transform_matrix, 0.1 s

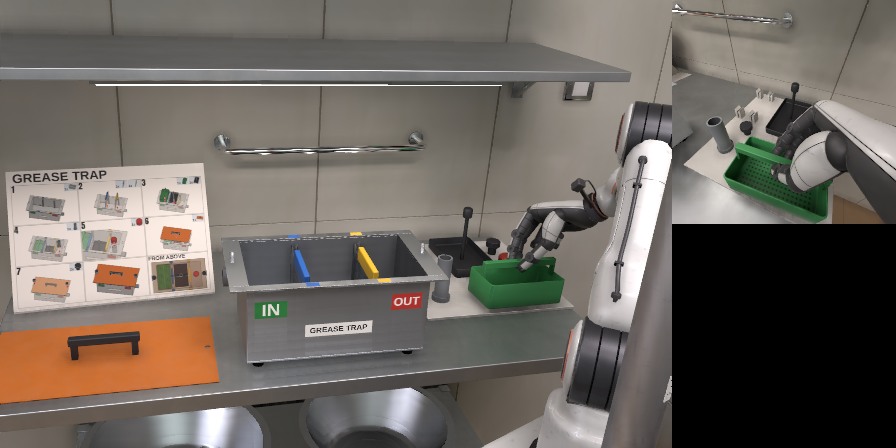R 549 -411 104, 15 48 -86, 96 -29 0, 9, tips 22 47 177, 33 77 178, 9 77 178, -14 58 83, -30 58 75. Base. Camera -352 786 761, 74 -55 -38, -58 -81 5
matrix: 0.250 0.957 0.145 0.549 0.826 -0.290 0.484 -0.411 0.505 -0.001 -0.863 0.104; gripper: 0.009; thumb: 0.022 0.047 0.177; index: 0.033 0.077 0.178; middle: 0.009 0.077 0.178; ring: -0.014 0.058 0.083; little: -0.030 0.058 0.075
base: 0.000 0.000 0.000

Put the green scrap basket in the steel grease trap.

matrix: 0.265 0.952 0.153 0.550 0.821 -0.306 0.482 -0.407 0.506 -0.002 -0.862 0.137; gripper: 0.000; thumb: 0.024 0.066 0.171; index: 0.031 0.067 0.175; middle: 0.008 0.068 0.174; ring: -0.015 0.059 0.081; little: -0.030 0.059 0.073
